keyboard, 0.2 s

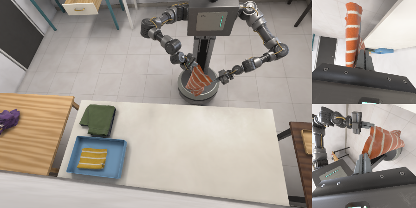R 162 1056 800, 64 72 25, -60 68 -42, 2. L 311 1272 773, -82 57 -10, 3 -13 -99, 2. Base. Camera 2270, -11 90 43, 99 12 0

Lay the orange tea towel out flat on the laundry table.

R> a4 f5 i1 e4 j1 x2 L> d16 r12 i1 l5 x2
